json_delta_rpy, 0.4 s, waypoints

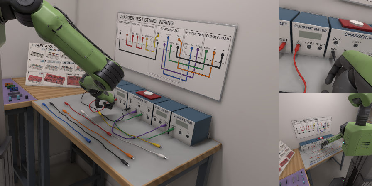R 354 -469 46, 36 6 -93, 19 -98 2, 6, tips 18 32 106, 18 62 108, 7 43 74, -10 40 66. Base. Camera -841 -342 536, 92 -24 -31, -22 -97 11

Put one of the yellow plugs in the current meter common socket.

{"arm": {"position": {"x": -5.9, "y": 6.5, "z": -4.9}, "rotation": {"roll": 0.4, "pitch": 0.6, "yaw": 2.7}, "thumb": {"thumb_x": -0.1, "thumb_y": 0.2, "thumb_z": 0.0}, "index": {"index_x": -0.1, "index_y": -0.2, "index_z": 0.0}, "middle": {"middle_x": 0.0, "middle_y": 0.1, "middle_z": -0.7}, "ring": {"ring_x": 0.0, "ring_y": 0.1, "ring_z": 0.0}}}
